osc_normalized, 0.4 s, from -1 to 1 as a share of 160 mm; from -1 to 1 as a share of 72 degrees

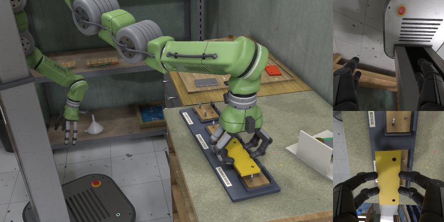R 246 -763 930, 0 0 -100, 95 -30 0, 40, tips 18 -28 131, 18 28 131, -18 28 130, -18 -27 131. L 59 188 552, -42 0 -91, 0 -100 0, 126, tips 18 74 147, 18 -74 147, -18 -74 147, -18 74 147. Base. Camera -245 -1261 1465, 44 74 -50, 84 -54 -5

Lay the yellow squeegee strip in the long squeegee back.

[0.004, 0.004, -0.025, 0.001, 0.000, -0.007, 0.61, 0.000, 0.000, 0.000, 0.000, 0.000, 0.000, 0.000, 0.000, 0.000, 0.000, 0.000, 0.000, 0.000, 0.000, 0.000, 0.000, 0.000, 0.000, -1.00, 0.000, 0.000, 0.000, 0.000, 0.000, 0.000, 0.000, 0.000, 0.000, 0.000, 0.000, 0.000, 0.000, 0.000, 0.000]
